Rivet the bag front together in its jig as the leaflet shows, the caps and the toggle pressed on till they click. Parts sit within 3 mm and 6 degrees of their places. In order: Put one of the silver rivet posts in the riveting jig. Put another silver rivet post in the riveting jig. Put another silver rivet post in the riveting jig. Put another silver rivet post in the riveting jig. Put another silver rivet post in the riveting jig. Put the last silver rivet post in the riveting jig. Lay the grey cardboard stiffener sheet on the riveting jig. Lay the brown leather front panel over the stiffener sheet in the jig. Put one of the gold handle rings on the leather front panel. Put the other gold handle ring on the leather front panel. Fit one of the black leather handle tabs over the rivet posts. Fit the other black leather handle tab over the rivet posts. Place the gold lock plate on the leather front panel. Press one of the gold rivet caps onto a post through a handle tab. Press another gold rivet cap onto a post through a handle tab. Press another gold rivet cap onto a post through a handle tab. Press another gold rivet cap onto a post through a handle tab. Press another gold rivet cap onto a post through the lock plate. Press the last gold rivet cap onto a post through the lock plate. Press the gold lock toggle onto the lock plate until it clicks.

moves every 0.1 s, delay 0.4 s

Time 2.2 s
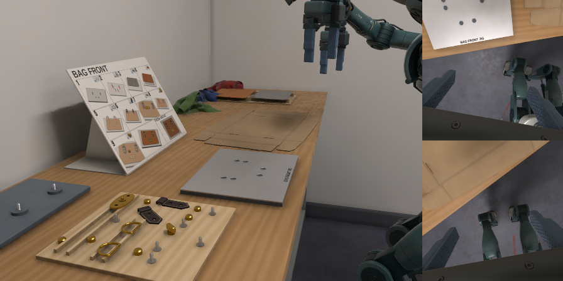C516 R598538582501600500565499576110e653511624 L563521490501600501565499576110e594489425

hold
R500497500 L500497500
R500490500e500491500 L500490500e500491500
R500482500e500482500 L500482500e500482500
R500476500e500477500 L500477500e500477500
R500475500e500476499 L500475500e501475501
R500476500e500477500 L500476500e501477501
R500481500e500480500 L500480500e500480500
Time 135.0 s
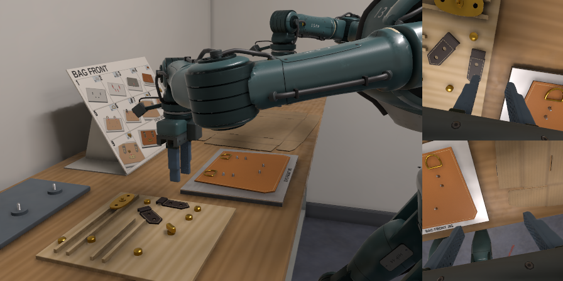C516 R547554525500600500531500595092e606505571 L481578445500600500538500593040e502520373

hold
hold
hold
L501507500
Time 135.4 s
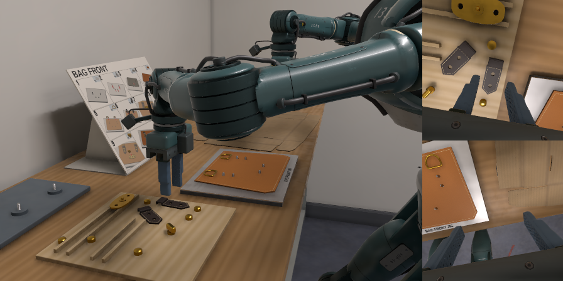C516 R547553525500600500531500595092e606505571 L478582440500600500539500592040e503522369

L502514500
L502516500
L501513500
L500509500
L499507500
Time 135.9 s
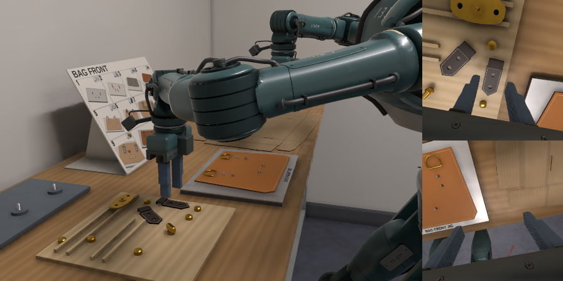C516 R547553525500600500531500595092e606505571 L478584440500600500539500592040e503523369

hold
hold
L500500499500500500474
hold
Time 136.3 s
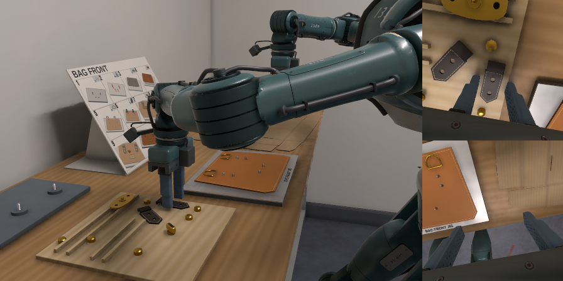C516 R547553525500600500531500595092e606505571 L478589440500600500539500592040e503525369

hold
hold
hold
hold
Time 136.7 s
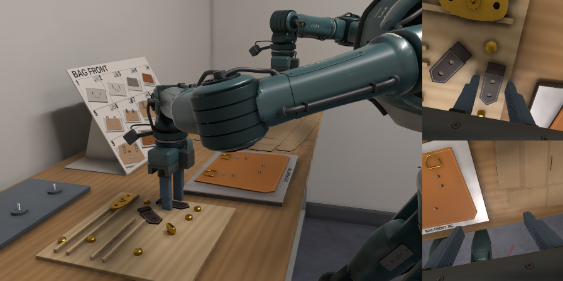C516 R547553525500600500531500595092e606505571 L478590440500600500539500592039e503526369

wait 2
L500493500
L501484501
L503475506500499500500
L507473513e496486507
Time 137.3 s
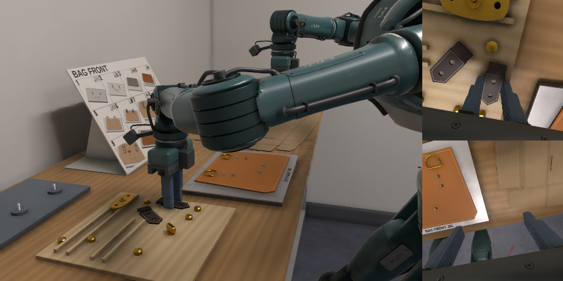C516 R547553525500600500531500595092e606505571 L478590440500600500539500592027e503526369

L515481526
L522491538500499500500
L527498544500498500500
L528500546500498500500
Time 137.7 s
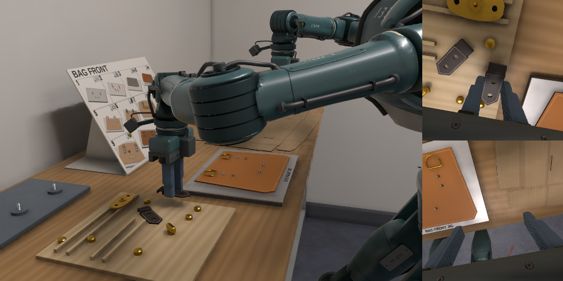C516 R547553525500600500531500595092e606505571 L479582441500600500538500593027e503523369

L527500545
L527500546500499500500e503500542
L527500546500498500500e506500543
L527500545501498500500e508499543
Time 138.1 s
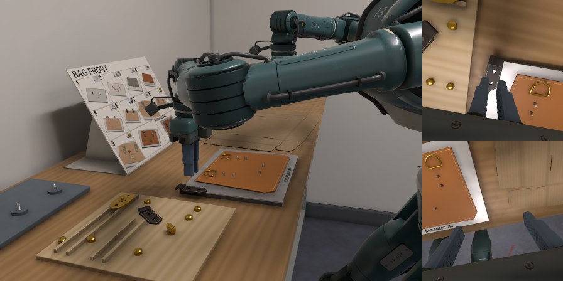C516 R547554526500600500531500595092e606505571 L489579457500600500536500593014e501522380

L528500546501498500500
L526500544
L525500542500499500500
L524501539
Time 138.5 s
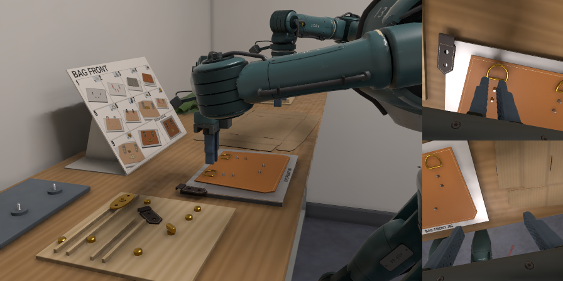C516 R547553525500600500531500595092e606505571 L500579476500600500534500594014e502522398

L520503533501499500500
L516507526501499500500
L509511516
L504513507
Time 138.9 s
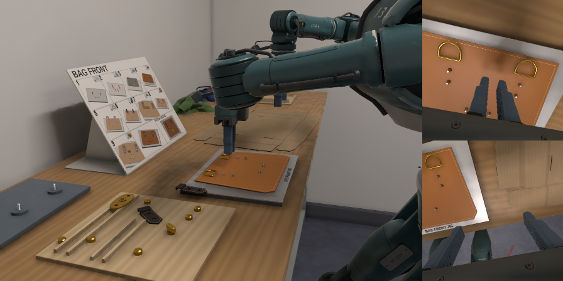C516 R547553525500600500531500595092e606505571 L511579494500600499532501595014e509523417

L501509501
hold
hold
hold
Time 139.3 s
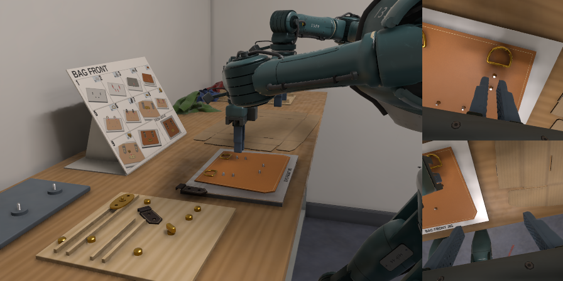C516 R547553526500600500531500595092e606505571 L517582504500600500531500595014e516524428

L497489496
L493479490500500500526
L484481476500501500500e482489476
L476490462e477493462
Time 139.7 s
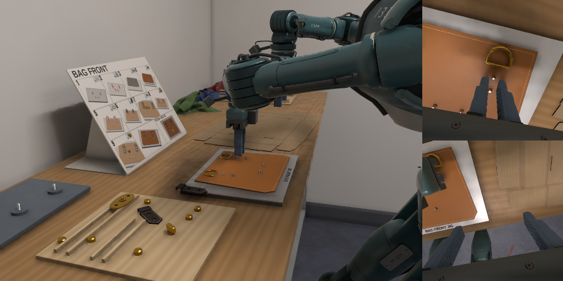C516 R547553525500600500531500595092e606505571 L517584504500600500531500595014e516525428

L471497452500502500500e477499454
L471499451e481500452
L471501451499502500500e485499453
L471501452e489500454
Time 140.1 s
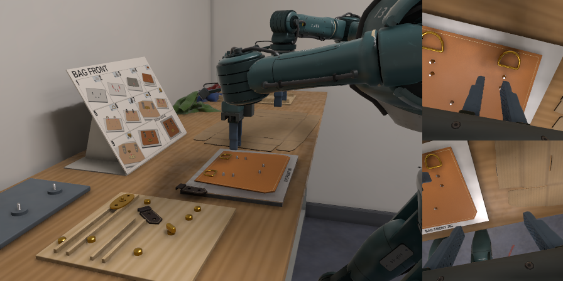C516 R547554526500600500531500595092e606505571 L513577497500600500532500595030e512522423

L470500452499502500500e492499454
L472500455e495498458
L476503461500501500500e498499463
L482507470500501500500e500501473
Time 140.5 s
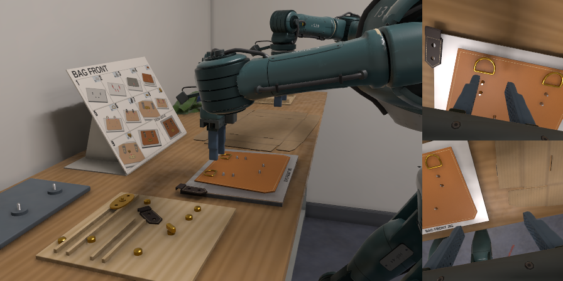C516 R547554525500600500531500595092e606505571 L500577476500600500535500594040e503522403

L489512481
L495514492
L498510497
hold
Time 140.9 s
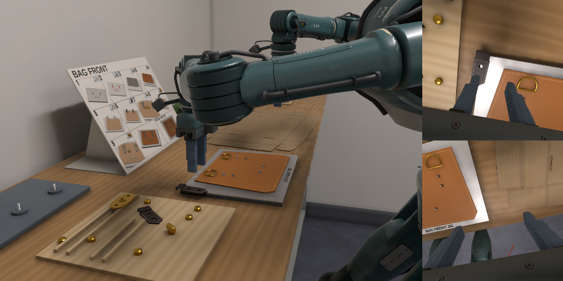C516 R547553525500600500531500595092e606505571 L489578458500600501536500593040e501521385

hold
hold
L501507501
L502513501
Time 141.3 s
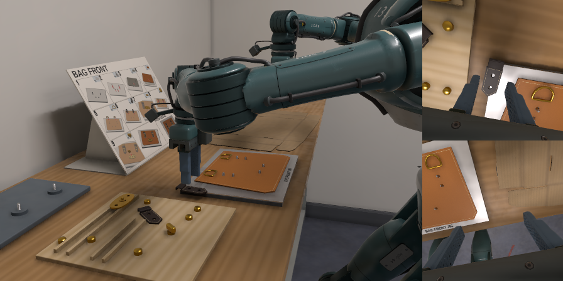C516 R547554526500600500531500595092e606505571 L487582455500600500537500593040e501523381

L502514501
L500511501
L500508500
L500506500
hold
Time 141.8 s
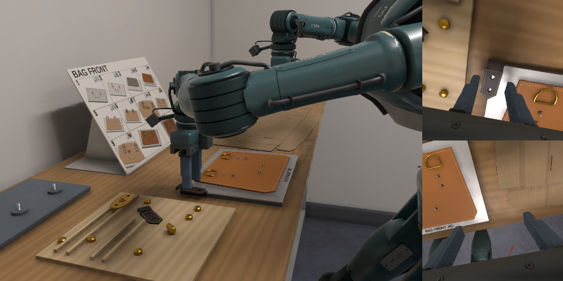C516 R547553525500600500531500595092e606505571 L487586455500600500537500593040e502525381

hold
L500502500500500500474
hold
hold
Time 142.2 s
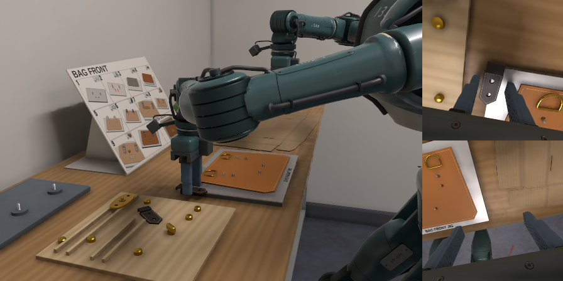C516 R547553525500600500531500595092e606505571 L487588455500600500537500593040e502526381

hold
hold
hold
L499494498
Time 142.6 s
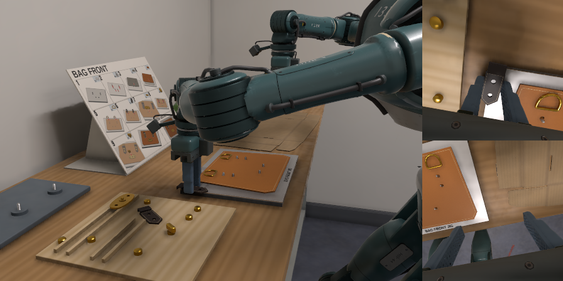C516 R547553526500600500531500595092e606505571 L488589456500600501537499593027e502526381

L500485500
L504477508
L510476517
L518484530500499500500e498491527
L525493541500498499500
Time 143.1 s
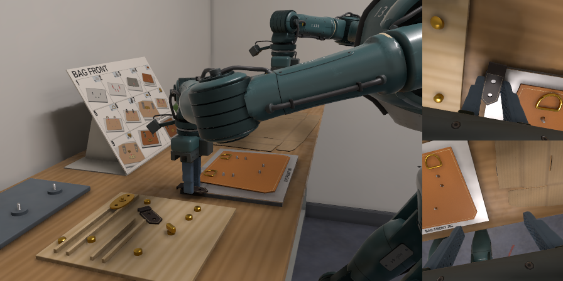C516 R547554525500600500531500595092e606505571 L487588455500600500537500593027e502526381

L528499546500498500500
L528500547500498500500
L529500547
L529500547500499500500
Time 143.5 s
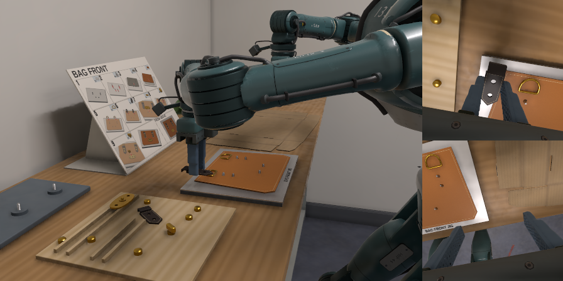C516 R547553525500600500531500595092e606505571 L492579462500600500536500593027e501522387

L527500543501498500500
L524501540e517497539
L520503534
L517506528500499501500
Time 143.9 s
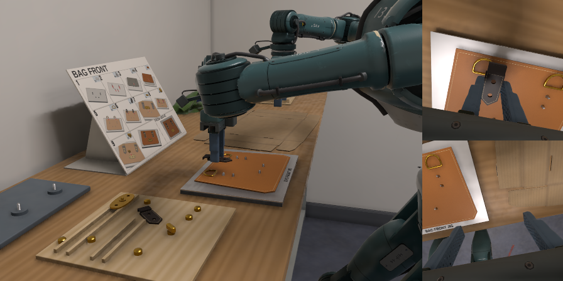C516 R547553525500600500531500595092e606505571 L504579482500600500534500594027e505523406

L511511517
L505513508
L501509502
L500504500
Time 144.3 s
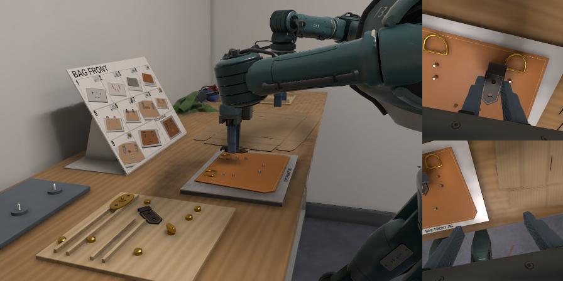C516 R547553525500600500531500595092e606505571 L514579499500600500532500595027e512523423

hold
hold
L499501501
L499503502500501500500
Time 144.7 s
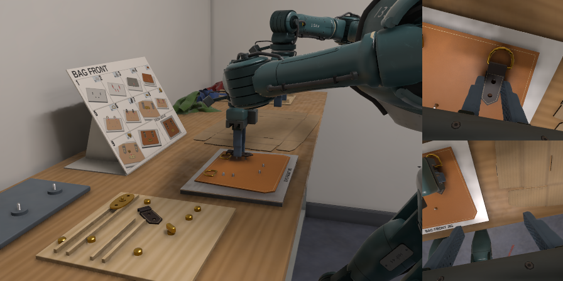C516 R547553525500600500531500595092e606505571 L517584503500600500531500595027e516525428

L500504501
L500505500
L500506500
L500506500
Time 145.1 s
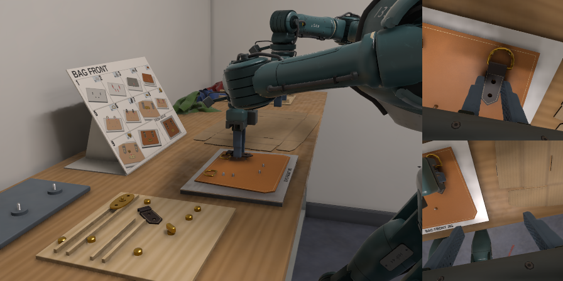C516 R547553525500600500531500595092e606505571 L517584503500600500531500595027e516525428

L500504500
hold
hold
L500501500500500500515
